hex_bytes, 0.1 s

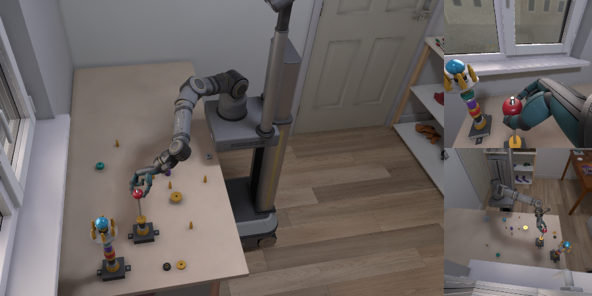R -243 1191 961, -23 71 -67, -94 0 33, 21, tips 13 15 104, 13 59 105, 6 38 52. Base. Camera 1453, 3 70 71, 100 -5 0

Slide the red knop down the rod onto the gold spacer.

7FD7F37FA800800800EFC800800800800800800800800800800800800
